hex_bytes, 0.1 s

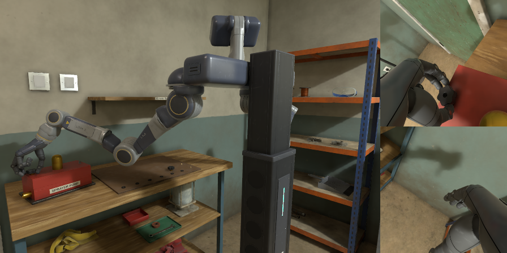R 531 284 1443, 0 100 0, -67 0 74, 96, tips 15 -12 123, 21 106 124, 4 106 125, -13 107 122, -28 104 102. L -622 290 837, 1 100 0, 95 0 30, 34, tips 14 -27 122, 24 -76 125, 7 -77 126, -10 -40 66, -22 -39 59. Base. Camera 398, 0 13 99, 100 0 0

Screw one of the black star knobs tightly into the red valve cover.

8008008008008008000008008008008008008008008008008008008008008008008048037F97FE8065E3D6880481B804800800800800800800800800800800800800800800800
